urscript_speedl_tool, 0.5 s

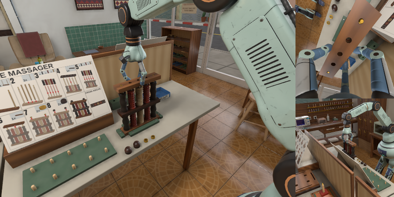R -57 279 619, 1 100 1, -59 0 81, 55, tips 0 -43 147, 26 17 145, -27 17 145. Base. Camera 1360, -1 53 85, 100 2 0

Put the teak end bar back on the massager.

speedl(in_tool([0.001, 0.001, 0.025, 0.00, 0.00, 0.00]), a=5)
rq_move(184)
set_thumb([0.000, -0.003, 0.001])
set_index([-0.004, 0.010, 0.000])
set_middle([0.004, 0.010, 0.000])
set_base([0.000, 0.000, 0.000])
